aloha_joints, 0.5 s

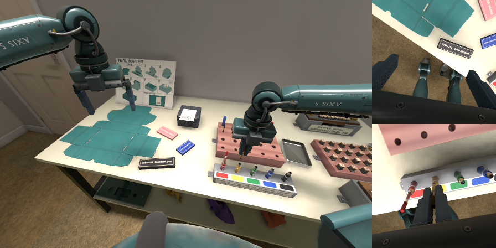R joints 113 64 -117 123 -86 79 -101, 377 -268 139, 1 0 -100, -39 -92 0, 6. L joints 108 30 -92 83 -75 99 -126, 506 139 281, 0 0 -100, 0 -100 0, 110. Torso joints 335. Base. Camera 113 -16 513, 76 -14 -64, -19 -98 0
[1.885, 0.520, -1.599, 1.440, -1.316, 1.731, -2.204, 1.00, 1.966, 1.119, -2.042, 2.140, -1.494, 1.387, -1.770, 0.05, 0.335, 0.000, 0.000, 0.000]

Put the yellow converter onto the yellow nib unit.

[1.885, 0.520, -1.599, 1.441, -1.316, 1.731, -2.204, 1.00, 1.981, 1.124, -2.081, 2.191, -1.509, 1.362, -1.728, 0.00, 0.335, 0.000, 0.000, 0.000]
